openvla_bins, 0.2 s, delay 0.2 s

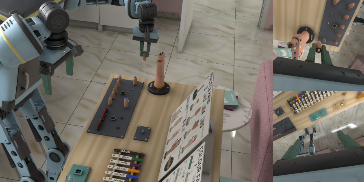R -234 -31 1230, -3 83 56, -39 50 -77, 110. L 38 -171 1862, -4 83 56, -98 -15 15, 16. Base. Camera 1100, 3 -83 -56

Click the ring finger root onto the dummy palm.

128 128 128 128 128 128 255 151 113 121 128 128 128 0 128 128 128
